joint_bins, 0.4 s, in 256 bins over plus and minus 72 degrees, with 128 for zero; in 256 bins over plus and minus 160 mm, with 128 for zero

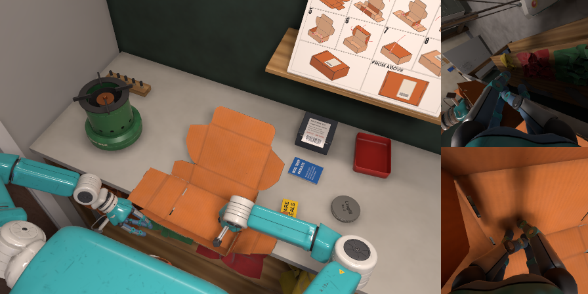R joints 70 39 -77 115 56 -72 57, 421 -61 881, 30 21 -93, 75 54 37, 0, tips 0 21 111, 15 0 129, 0 25 131, -12 0 130. L joints 50 78 -82 132 83 -26 -16, 300 183 857, 7 -67 -74, -30 69 -66, 0, tips 0 -20 113, 18 0 130, 0 -23 130, -18 0 131. Torso joints 454. Base. Camera -75 -228 1945, 56 23 -80, 39 -92 1

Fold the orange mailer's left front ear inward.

128 128 128 128 128 128 128 0 128 128 128 130 128 128 128 128 128 125 128 128 129 128 129 128 129 127 129 0 128 128 127 128 128 128 128 128 128 128 128 128 128 128 128 128
